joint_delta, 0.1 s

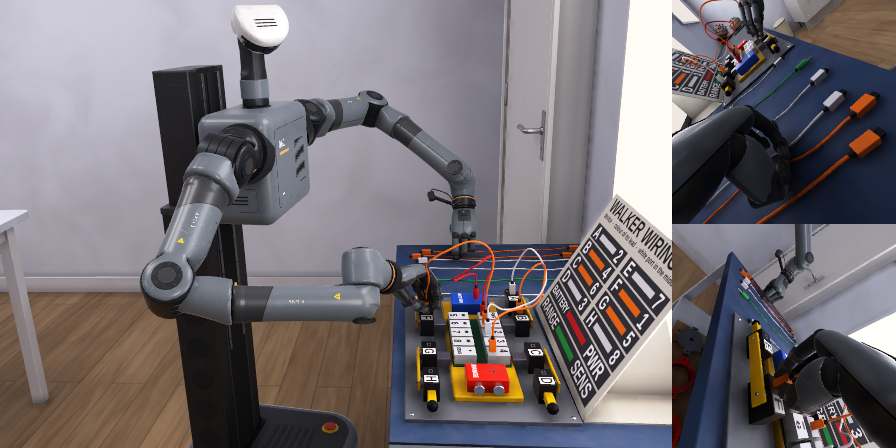R joints -12 54 -11 113 -82 40 97, 453 -170 59, 44 22 -87, 24 90 35, 0, tips 14 47 120, 25 65 126, 6 57 124, -13 53 120. L joints 55 83 -79 103 127 -44 -73, 490 286 0, 1 -1 -100, -15 99 -1, 0, tips 18 -39 108, 24 -50 109, 6 -45 63, -14 -42 56. Torso joints 558. Base. Camera 609 -1359 623, -26 92 -30, 97 26 -5

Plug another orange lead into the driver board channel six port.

R490417547490427576510500t507522489i498476491m500492496r500500500 L501498500497499499501501t501489494i499511492m500500500r500500500 T498 B500500500
